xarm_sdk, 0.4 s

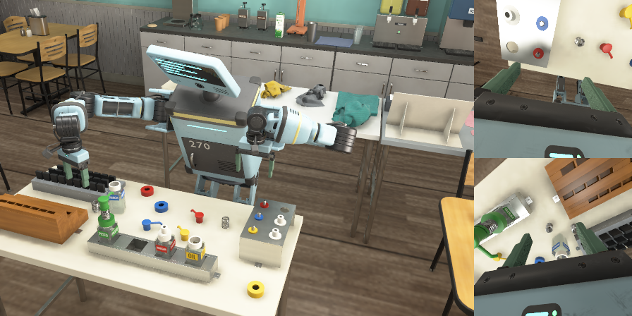R 560 -336 229, 1 -1 -100, -28 -96 0, 80. L 323 249 252, 0 0 -100, -1 -100 0, 110. Base. Camera 1616 575 1049, -83 -25 -49, -30 95 3
right.set_servo_cartesian([560.0, -335.9, 228.9, 179.8, -0.6, -16.1])
right.set_gripper_position(617)
left.set_servo_cartesian([322.5, 248.9, 252.0, 179.9, 0.2, -0.4])
left.set_gripper_position(850)
base.move(0.0, 0.0, 0.0)

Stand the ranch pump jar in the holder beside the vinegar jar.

right.set_servo_cartesian([469.8, -307.5, 194.9, 180.3, -0.1, -4.4])
left.set_servo_cartesian([322.8, 248.7, 251.9, 179.9, 0.2, -0.4])
base.move(-0.2, 0.2, 0.0)
